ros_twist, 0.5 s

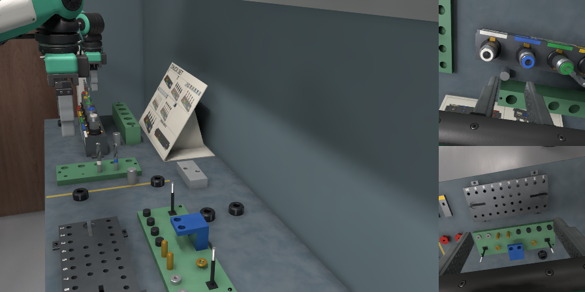R 461 -425 333, 0 0 -100, 0 100 0, 110. L 586 242 229, 0 0 -100, 2 100 0, 36. Base. Camera 436 -1146 568, 39 84 -38, 91 -40 6

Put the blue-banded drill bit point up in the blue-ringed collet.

right_twist: {linear: {x: 0.000, y: -0.001, z: 0.000}, angular: {x: 0.00, y: 0.00, z: 0.00}}
right_gripper: {position: 0.110}
left_twist: {linear: {x: 0.020, y: -0.225, z: -0.057}, angular: {x: 0.00, y: 0.00, z: 0.00}}
left_gripper: {position: 0.036}
cmd_vel: {linear: {x: 0.000, y: 0.000}, angular: {z: 0.000}}
